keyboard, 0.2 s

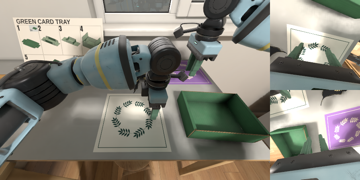R 220 236 338, 1 100 1, 0 -1 100, 26. L 65 328 229, 0 100 -1, 1 -1 -100, 77. Base. Head 0 46. Camera 1151, 0 72 70, 100 0 0

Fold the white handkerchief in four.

R> a10 f4 s1 L> a32 r3 w15 x5
